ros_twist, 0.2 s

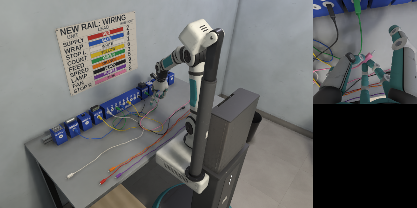R 510 -186 95, 18 -10 -98, -88 -46 -12, 9, tips 0 -12 146, 89 -29 145, 7 10 147, -7 10 146, -90 -29 145. Base. Camera -408 812 969, 57 -60 -57, -72 -69 1

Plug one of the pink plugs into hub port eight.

twist: {linear: {x: 0.077, y: 0.125, z: -0.003}, angular: {x: -0.16, y: -0.26, z: 1.12}}
gripper: {position: 0.000}
thumb: {thumb_x: 0.000, thumb_y: 0.000, thumb_z: 0.000}
index: {index_x: 0.000, index_y: 0.000, index_z: 0.000}
middle: {middle_x: -0.001, middle_y: -0.005, middle_z: -0.001}
ring: {ring_x: 0.005, ring_y: -0.005, ring_z: -0.004}
little: {little_x: 0.000, little_y: 0.000, little_z: 0.000}
cmd_vel: {linear: {x: 0.000, y: 0.000}, angular: {z: 0.00}}
